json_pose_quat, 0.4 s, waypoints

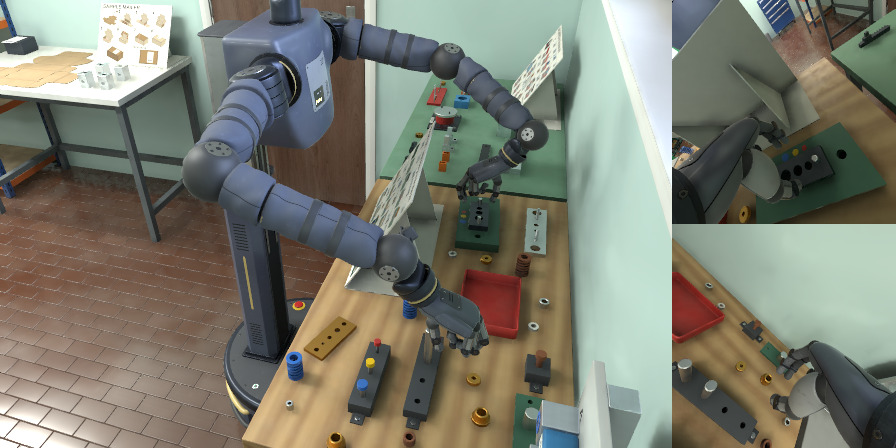R 531 -522 961, 0 0 -100, 99 16 0, 29, tips 15 25 125, 24 70 126, 6 69 125, -10 40 66, -21 39 60. L 521 104 886, -2 1 -100, 99 16 -2, 57, tips 15 -11 124, 24 -82 125, 6 -83 126, -10 -40 66, -21 -40 59. Base. Camera 563 -1204 1672, -27 78 -56, 95 30 -4
{"right": {"position": [0.531, -0.522, 0.961], "rotation": [0.000, -0.648, -0.761, -0.002], "gripper": 0.029, "thumb": [0.015, 0.025, 0.125], "index": [0.024, 0.070, 0.126], "middle": [0.006, 0.069, 0.125], "ring": [-0.010, 0.040, 0.066], "little": [-0.021, 0.039, 0.060]}, "left": {"position": [0.521, 0.104, 0.886], "rotation": [0.009, -0.650, -0.760, 0.002], "gripper": 0.057, "thumb": [0.015, -0.011, 0.124], "index": [0.024, -0.082, 0.125], "middle": [0.006, -0.083, 0.126], "ring": [-0.010, -0.040, 0.066], "little": [-0.021, -0.040, 0.059]}, "base": [0.000, 0.000, 0.000]}

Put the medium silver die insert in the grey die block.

{"right": {"position": [0.533, -0.553, 0.942], "rotation": [0.001, -0.757, -0.654, -0.002], "gripper": 0.030}, "left": {"position": [0.513, 0.131, 0.909], "rotation": [0.007, -0.527, -0.850, 0.006], "gripper": 0.056, "ring": [-0.010, -0.040, 0.065]}}
